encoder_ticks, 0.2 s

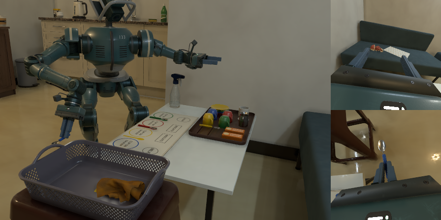R joints 72 34 -87 76 -135 74 84, 627 -261 76, 44 -29 -85, -57 -82 -1, 9. L joints 8 71 -9 130 -15 -92 -106, 450 501 348, 63 77 0, 77 -63 -6, 88. Torso joints 15. Base. Camera 1752 -201 543, -90 30 -31, 30 95 4
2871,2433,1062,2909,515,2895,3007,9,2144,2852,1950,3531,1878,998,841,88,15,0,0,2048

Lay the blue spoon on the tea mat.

2872,2424,1059,2914,518,2872,2967,6,2144,2852,1950,3531,1878,998,841,88,15,0,0,2048
